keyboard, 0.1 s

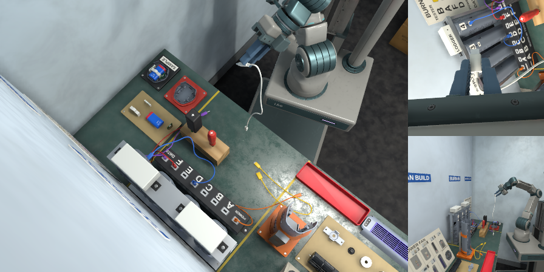R 72 832 512, -66 64 -39, 63 76 18, 15. Camera 1351, -5 94 34, 100 5 0

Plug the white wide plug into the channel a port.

> d7 f14 s4 x15
